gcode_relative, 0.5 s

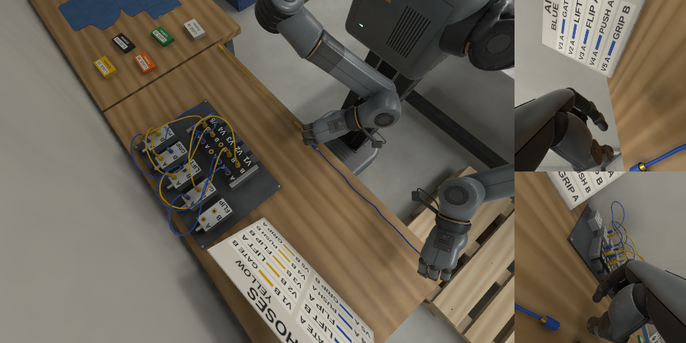R 396 44 81, 2 -51 -86, 96 -22 15, 11, tips 17 27 123, 25 65 125, 6 44 75, -13 40 67. L 413 530 68, 3 60 -80, -97 -19 -18, 11, tips 17 -27 124, 25 -65 125, 6 -44 75, -13 -40 67. Base. Camera 729 240 754, -18 -29 -94, -78 62 -5

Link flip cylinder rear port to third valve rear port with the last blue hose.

T1 G91 G1 X-16.7 Y12.4 Z-7.5 A-4.4 B0.0 C0.4 S11.1
T2 G91 G1 X-30.7 Y13.0 Z3.3 A3.3 B0.2 C-0.2 S10.9
